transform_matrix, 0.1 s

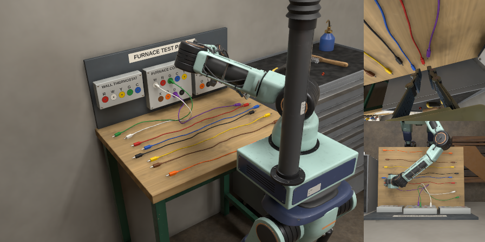R 572 -253 68, 0 -57 -82, 100 1 0, 21. Base. Camera -622 742 785, 77 -42 -48, -51 -86 -6
matrix: -0.011 1.000 0.005 0.572 0.819 0.012 -0.574 -0.253 -0.574 -0.003 -0.819 0.068; gripper: 0.021
base: 0.000 0.000 0.000

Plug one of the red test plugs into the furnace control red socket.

matrix: -0.012 1.000 0.005 0.572 0.818 0.013 -0.575 -0.253 -0.575 -0.003 -0.818 0.049
